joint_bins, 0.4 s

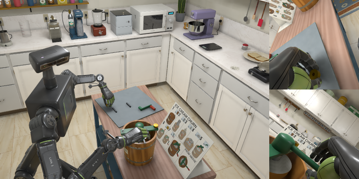R joints 32 51 -41 122 21 -30 39, 523 -115 1039, 59 38 -71, 59 39 70, 26, tips 15 26 124, 21 68 125, 4 67 125, -12 68 122, -27 70 109. L joints -44 45 43 109 90 -73 -64, 244 449 839, 0 0 -100, -68 73 1, 18, tips 15 -31 124, 21 -63 125, 3 -65 126, -13 -58 122, -28 -60 109. Torso joints 449. Base. Camera 489 -1047 1946, -1 84 -54, 100 3 1

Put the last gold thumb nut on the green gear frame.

129 128 128 128 129 127 128 40 128 132 128 128 124 128 128 122 128 128 121 128 128 122 128 134 144 134 152 145 124 167 9 128 128 128 128 128 128 128 128 128 128 128 128 128 128 128 127 128 128 128
